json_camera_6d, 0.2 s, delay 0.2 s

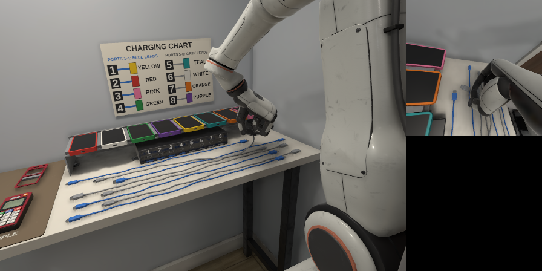R 177 2 805, -3 82 57, 100 5 -1, 0, tips 25 57 155, 26 74 157, 10 63 90, -14 61 80, -31 59 73. Base. Camera 343, -7 -93 -36
{"arm": {"position": [0.177, 0.002, 0.805], "rotation": [0.037, -0.570, 0.821, 0.999, 0.049, -0.010], "gripper": 0.000, "thumb": [0.025, 0.057, 0.155], "index": [0.026, 0.074, 0.157], "middle": [0.010, 0.063, 0.090], "ring": [-0.014, 0.061, 0.080], "little": [-0.031, 0.059, 0.073]}, "base": [0.000, 0.000, 0.000]}

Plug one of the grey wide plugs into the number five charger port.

{"arm": {"position": [0.119, 0.021, 0.762], "rotation": [-0.189, -0.526, 0.829, 0.977, -0.015, 0.213], "gripper": 0.000, "thumb": [0.028, 0.077, 0.143], "index": [0.031, 0.055, 0.144], "middle": [0.010, 0.064, 0.089], "ring": [-0.015, 0.061, 0.079], "little": [-0.030, 0.059, 0.073]}, "base": [0.000, 0.000, 0.000]}
